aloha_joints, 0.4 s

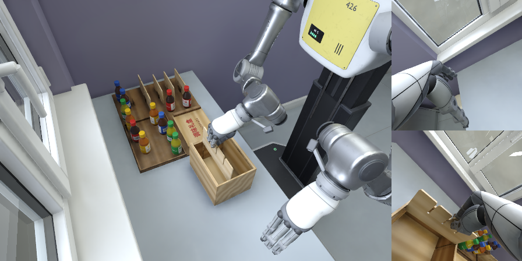R joints 28 0 -57 99 -24 -100 54, 552 47 211, 16 -22 -96, 99 1 17, 0, tips 17 43 134, 18 57 136, 7 48 68, -11 46 60. L joints 16 37 2 126 27 -103 30, 566 412 332, 0 0 -100, -98 -17 0, 104, tips 9 10 133, 25 -112 135, 7 -113 135, -11 -113 131. Torso joints 842. Base. Camera 867 538 964, -28 -58 -76, -90 43 0
[0.288, 0.641, 0.034, 2.199, 0.480, -1.792, 0.529, 1.00, 0.009, 0.010, 0.133, 0.025, -0.112, 0.135, 0.007, -0.113, 0.135, -0.011, -0.113, 0.131, 0.487, -0.003, -0.996, 1.732, -0.423, -1.752, 0.945, 0.00, 0.017, 0.043, 0.134, 0.018, 0.057, 0.136, 0.007, 0.048, 0.068, -0.011, 0.046, 0.060, 0.842, 0.000, 0.000, 0.000]

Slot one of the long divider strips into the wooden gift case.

[0.286, 0.640, 0.033, 2.198, 0.479, -1.790, 0.529, 1.00, 0.009, 0.010, 0.133, 0.025, -0.112, 0.135, 0.007, -0.113, 0.135, -0.011, -0.113, 0.131, 0.433, 0.033, -1.041, 1.638, -0.439, -1.615, 1.045, 0.00, 0.020, 0.075, 0.119, 0.024, 0.025, 0.118, 0.007, 0.048, 0.068, -0.011, 0.045, 0.061, 0.842, 0.000, 0.000, 0.000]
